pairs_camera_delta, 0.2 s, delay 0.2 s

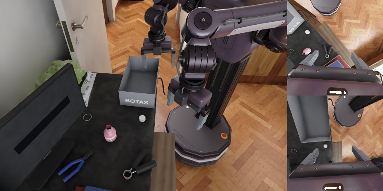R 67 -135 864, 11 71 69, 99 -1 -14, 110. L 127 56 619, -1 69 73, 64 56 -53, 110. Camera 813, 1 -69 -73

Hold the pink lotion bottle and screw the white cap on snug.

R: position x=-12 y=-5 z=+3 rotation rx=+1.9 ry=-7.3 rz=+0.6 | L: position x=+0 y=+0 z=+0
